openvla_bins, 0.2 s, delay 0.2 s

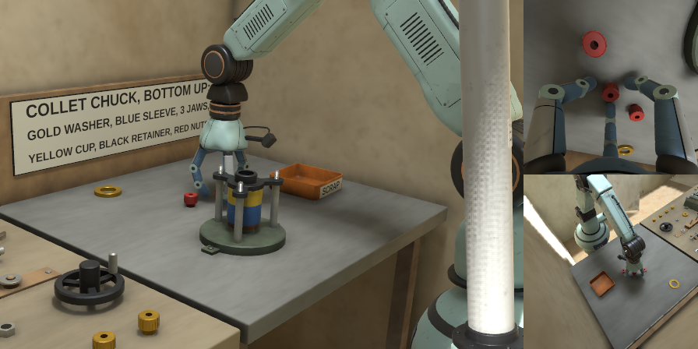R -80 34 1298, -6 96 29, -69 16 -70, 47, tips 0 -33 146, 27 15 146, -27 15 146. Base. Camera 434, 6 -96 -29

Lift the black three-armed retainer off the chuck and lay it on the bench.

128 126 127 128 128 128 91 128 128 128 128 128 128 128 128 128 128 128 128
